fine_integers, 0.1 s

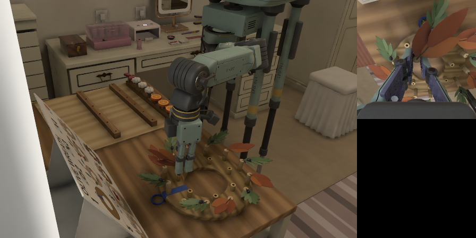R 790 314 140, -1 0 -100, -47 -88 1, 14. Base. Camera 1293 722 672, -65 -55 -52, -67 74 5
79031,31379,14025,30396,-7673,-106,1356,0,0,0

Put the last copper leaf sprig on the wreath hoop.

79616,33670,12005,31253,-3556,-43,0,-19,-12,-1
